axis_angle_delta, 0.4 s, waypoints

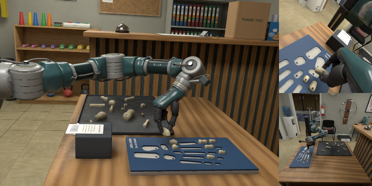R 33 -606 79, -9 -1 -100, -20 98 0, 5, tips 15 32 124, 16 59 126, 7 45 67, -10 41 59, -21 40 53. Base. Camera -770 -388 413, 96 -15 -26, -14 -99 6

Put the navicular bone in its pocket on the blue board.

position: -0.9 0.0 -2.6; rotation: -0.11 0.01 -0.99 3.7; gripper: 0.0; thumb: 0.1 0.7 -0.2; index: 0.1 -0.7 -0.2; middle: 0.0 0.0 0.0; ring: 0.0 0.0 0.0; little: 0.0 0.0 0.0
base: 0.0 0.0 0.0
